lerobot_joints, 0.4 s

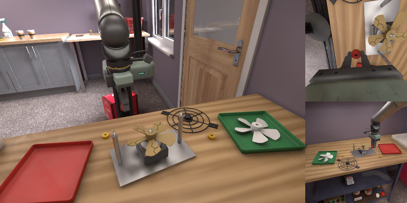R joints 14 39 16 89 -12 54 -92, 613 -37 982, 0 0 -100, 99 12 0, 27. Torso joints 561. Base. Camera 1082 -63 1258, -84 22 -50, 27 96 -3
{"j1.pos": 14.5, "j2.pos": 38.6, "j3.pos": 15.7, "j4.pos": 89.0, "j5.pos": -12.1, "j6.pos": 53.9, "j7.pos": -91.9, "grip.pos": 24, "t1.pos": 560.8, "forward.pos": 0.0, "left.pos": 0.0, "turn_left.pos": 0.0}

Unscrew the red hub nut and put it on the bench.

{"j1.pos": 9.9, "j2.pos": 36.9, "j3.pos": 4.5, "j4.pos": 100.3, "j5.pos": -3.6, "j6.pos": 43.1, "j7.pos": -54.1, "grip.pos": 0, "t1.pos": 560.8, "forward.pos": 0.0, "left.pos": 0.0, "turn_left.pos": 0.0}
